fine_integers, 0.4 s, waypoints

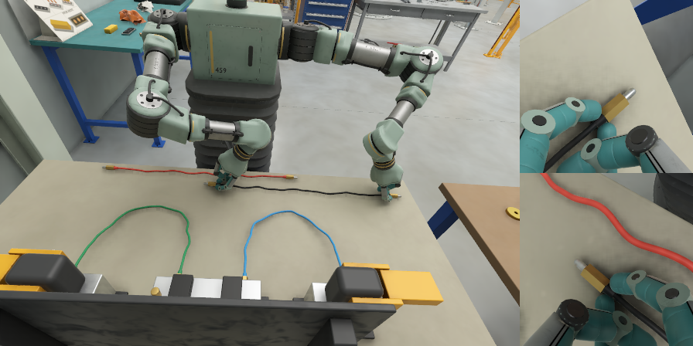R 342 -33 866, 0 -50 -87, 1 87 -50, 21, tips 0 29 103, 12 6 146, -12 5 146. L 348 556 867, 1 50 -87, 2 87 50, 22, tips 0 -28 102, 12 -7 146, -13 -7 146. Base. Camera 932 69 1484, -72 4 -69, -1 100 7
34202,-3267,86646,-135,-30329,8097,2085,0,2861,10268,1204,564,14590,-1225,536,14605,34774,55614,86715,310,30272,8063,2187,0,-2804,10223,1247,-666,14602,-1291,-687,14594,0,0,0

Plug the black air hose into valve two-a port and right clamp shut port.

34196,-3403,86343,-128,-30295,8136,3415,0,2858,10166,1809,1571,15027,-1601,1641,14943,34739,55678,86517,324,30295,8077,978,0,-2796,10132,43,-129,13968,130,-16,13937,19,-3,2
